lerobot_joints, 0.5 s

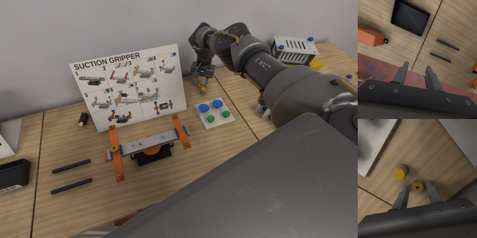R joints 77 25 -125 25 -59 29 -31, 632 -474 880, 0 0 -100, 73 68 0, 43. L joints 118 52 -128 116 -69 9 -31, 461 379 1078, 0 0 -100, -2 -100 0, 44. Torso joints 854. Base. Head -30 56. Camera 112 -36 1538, 48 -28 -83, -50 -86 0
{"right_j1.pos": 77.5, "right_j2.pos": 25.0, "right_j3.pos": -124.6, "right_j4.pos": 25.5, "right_j5.pos": -59.3, "right_j6.pos": 29.0, "right_j7.pos": -30.9, "right_grip.pos": 39, "left_j1.pos": 117.6, "left_j2.pos": 51.5, "left_j3.pos": -127.6, "left_j4.pos": 115.6, "left_j5.pos": -68.9, "left_j6.pos": 8.7, "left_j7.pos": -30.9, "left_grip.pos": 40, "t1.pos": 853.9, "forward.pos": 0.0, "left.pos": 0.0, "turn_left.pos": 0.0, "pan.pos": -30.2, "tilt.pos": 56.0}

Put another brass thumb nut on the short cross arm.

{"right_j1.pos": 76.9, "right_j2.pos": 25.3, "right_j3.pos": -123.4, "right_j4.pos": 25.9, "right_j5.pos": -58.7, "right_j6.pos": 27.4, "right_j7.pos": -30.9, "right_grip.pos": 3, "left_j1.pos": 117.6, "left_j2.pos": 51.5, "left_j3.pos": -127.6, "left_j4.pos": 115.6, "left_j5.pos": -68.9, "left_j6.pos": 8.7, "left_j7.pos": -30.9, "left_grip.pos": 40, "t1.pos": 853.9, "forward.pos": -0.1, "left.pos": 0.0, "turn_left.pos": 0.0, "pan.pos": -30.1, "tilt.pos": 55.9}
